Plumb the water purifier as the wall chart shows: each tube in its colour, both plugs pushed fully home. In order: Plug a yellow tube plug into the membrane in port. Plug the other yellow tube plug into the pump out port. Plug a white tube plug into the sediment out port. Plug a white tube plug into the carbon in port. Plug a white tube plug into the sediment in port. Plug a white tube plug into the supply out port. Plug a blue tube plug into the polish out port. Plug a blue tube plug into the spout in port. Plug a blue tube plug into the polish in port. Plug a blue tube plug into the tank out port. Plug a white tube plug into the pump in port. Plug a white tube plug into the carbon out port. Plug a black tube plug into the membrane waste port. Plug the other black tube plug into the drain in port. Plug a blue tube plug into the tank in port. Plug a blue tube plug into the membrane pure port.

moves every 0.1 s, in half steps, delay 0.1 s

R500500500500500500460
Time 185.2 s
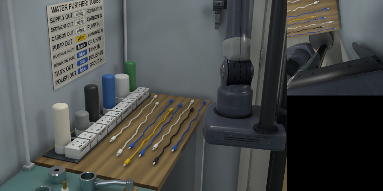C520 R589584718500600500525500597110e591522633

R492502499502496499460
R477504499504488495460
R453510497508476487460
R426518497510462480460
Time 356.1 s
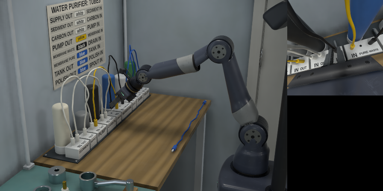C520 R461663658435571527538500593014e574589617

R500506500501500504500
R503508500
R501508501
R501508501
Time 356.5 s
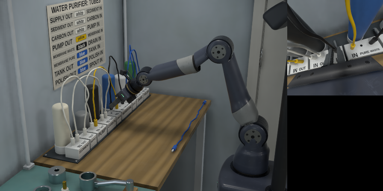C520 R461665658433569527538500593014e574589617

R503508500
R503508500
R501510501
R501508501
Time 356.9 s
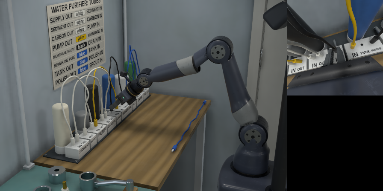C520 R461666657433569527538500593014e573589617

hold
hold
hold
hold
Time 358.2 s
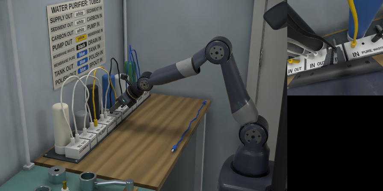C520 R461669658432568528538500593014e572590618

hold
hold
hold
hold
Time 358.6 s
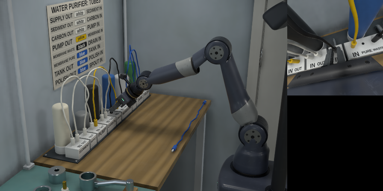C520 R461669658433569527538500593014e572590618

R503494500500500500512
hold
hold
hold
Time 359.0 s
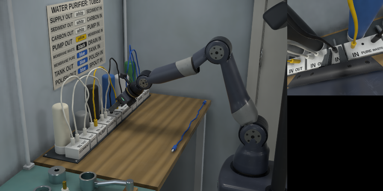C520 R461668658433569527538500593026e572589617

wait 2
R516492496
R535484490
R568474492501498499500
R599472501503496494500
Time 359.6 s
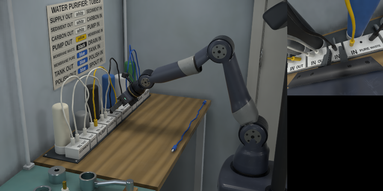C520 R464667657433569527538500593026e576588616

R621478518507488482500
R628488534513478468500
R628498551516468456500
R625506562519462448500
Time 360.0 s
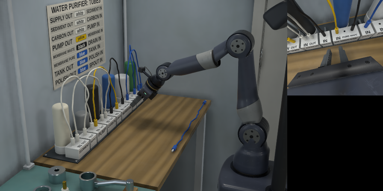C520 R488662660440576526528490595026e594582612

R624510569522460445500
R624512572523458444500
R621512572523460444500
R622512573525460442500
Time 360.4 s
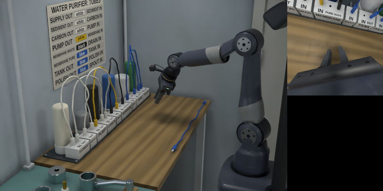C520 R515664675465590525491471595026e600581612

R624512572523460441500
R621512572522460442500
R622514573523460444500
R621516572525460442500
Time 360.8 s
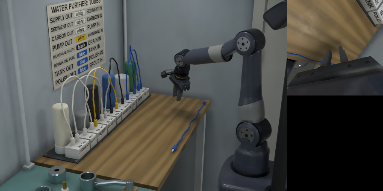C520 R541666690494594535450467580026e601581614

R612520566525458442500
R600524559523460444500
R579526546520464449500
R556526532519468456500
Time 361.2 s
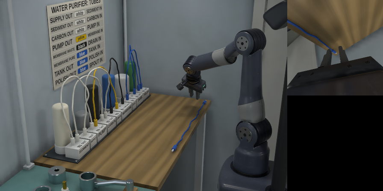C520 R563670703515585550421480558026e602581616

R537522520514476469500
R520516512509486480500
R508508506504494490500
R504504501
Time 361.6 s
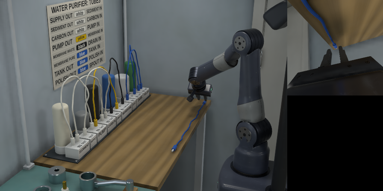C520 R574675710526572565408499538026e600582618

hold
R501500501
hold
hold
hold
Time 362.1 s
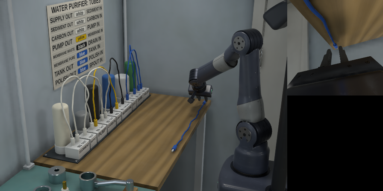C520 R574676710526571565407500538026e600582619

R508510520
R517520540
R517528543
R512530533500498500500
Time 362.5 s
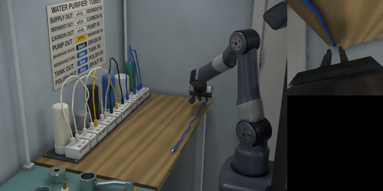C520 R577679716526571565407500538026e598583622

R507522518
R504510507
R501502501
hold
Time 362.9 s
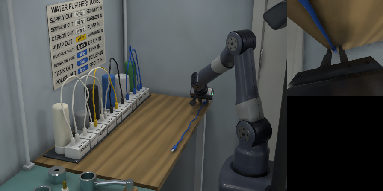C520 R578683720526571566407500537026e596584628

hold
R501500499500500500474
hold
hold
hold
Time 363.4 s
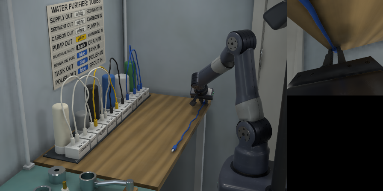C520 R578683719526571566407500537015e596584628

hold
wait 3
R497486500
R493470499
R476450495499504504500
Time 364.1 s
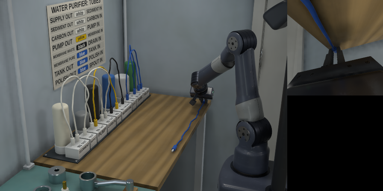C520 R578681719526571566407500537014e597584627

R456436495496508510500
R432438494491518523500
R412450491485528537500
R398464488481534546500
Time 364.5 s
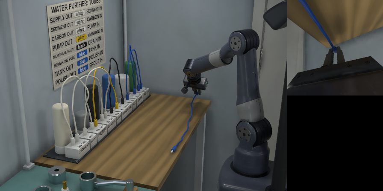C520 R566669718523577559412490546013e597583623

R395474488480538551500
R393482488478540552500
R393484488477540553500
R390486488477540553500
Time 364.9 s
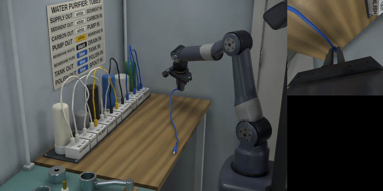C520 R543663715506591542437471572013e592585627

R391486489477540553500
R393488490480540554500
R391490492480540554500
R391496497478540555500
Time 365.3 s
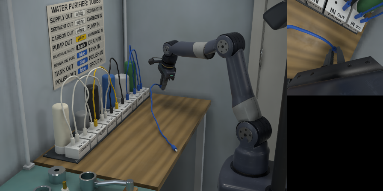C520 R519660712480594528474467591013e587588632

R390500504478542555500
R395504510478542555500
R407508513478540552500
R428512515480536548500
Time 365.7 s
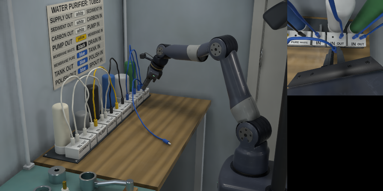C520 R495661712451584523514481597014e581592637

R448512515484532541500
R467510512490524530500
R480506508494514520500
R493504504497506508500
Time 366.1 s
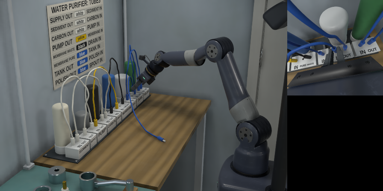C520 R484663715436572526536498593014e577594640

hold
R500498500
R500498500
hold
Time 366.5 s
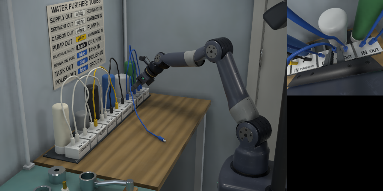C520 R483663715435571527538500593014e577595641

hold
hold
R503504500500500503500
R503508500501500504500
R501508501
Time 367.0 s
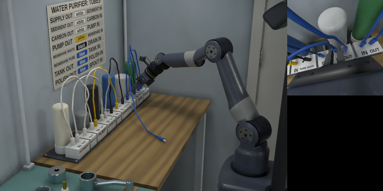C520 R483664715434570527538500593014e577595641

R501508501
R501508499
R501508499
R501508499
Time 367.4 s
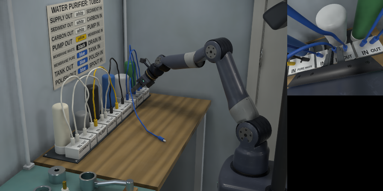C520 R483666715433570527538500593014e577595641

R501510499
hold
hold
hold
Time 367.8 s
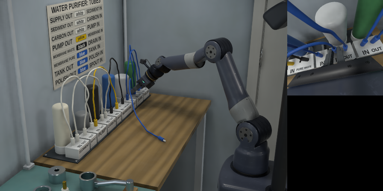C520 R483667715433569527538500593014e576595641

R503514500
R503524500
R500528500
R500530500
R500530500
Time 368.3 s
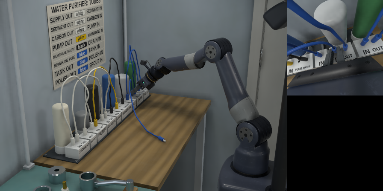C520 R483669715432568528538500593014e576596642

R500520500
R501510499
R503498500
R503496500
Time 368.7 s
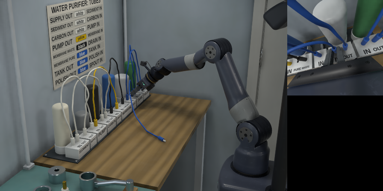C520 R483670715432568528538500593014e576596642

hold
hold
R503496500500502500512
hold
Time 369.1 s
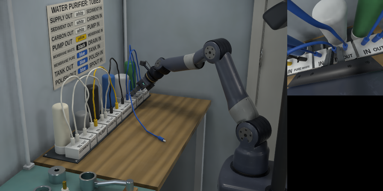C520 R483670716433570527538500593013e576596642

hold
hold
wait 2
R514492492
R528484481
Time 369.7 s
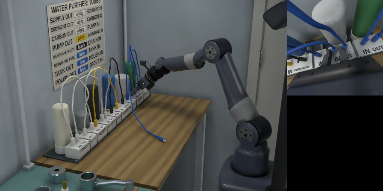C520 R483669716434570527538500592025e576596642

R549474458
R562472434497500494500
R560476407487506484500
R552488387478510474500
